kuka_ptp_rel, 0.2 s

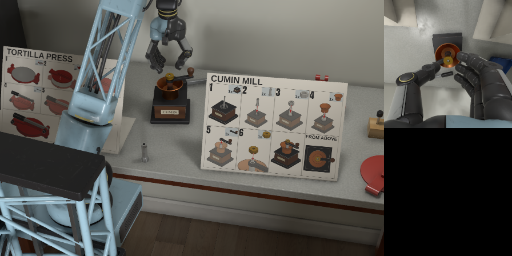R joints 23 27 30 103 -16 54 -88, 699 -1 209, 1 0 -100, -19 98 0, 34, tips 0 -30 176, 30 27 178, 0 27 178, -30 27 178. Torso joints 528. Camera -782 -582 1237, 73 25 -63, 32 -95 0

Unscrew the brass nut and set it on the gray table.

PTP_REL {A1 -1.74, A2 -0.39, A3 -2.25, A4 0.07, A5 1.18, A6 -0.34, A7 8.30}
GRIP(35.3)
